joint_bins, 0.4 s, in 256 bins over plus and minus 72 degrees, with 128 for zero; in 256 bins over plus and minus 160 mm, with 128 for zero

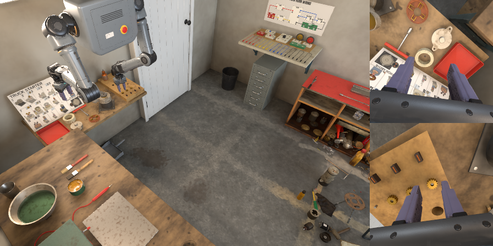R joints -20 1 -14 85 9 -66 20, 261 -170 76, 0 0 -100, 26 97 0, 36. L joints -32 2 -2 127 17 -95 13, 249 265 277, 1 0 -100, -45 89 0, 60. Torso joints 728. Base. Camera -1149 679 1266, 45 -54 -72, -76 -65 1

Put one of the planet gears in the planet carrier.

131 127 128 117 127 135 128 98 128 128 128 128 128 128 128 162 128 128 128 128
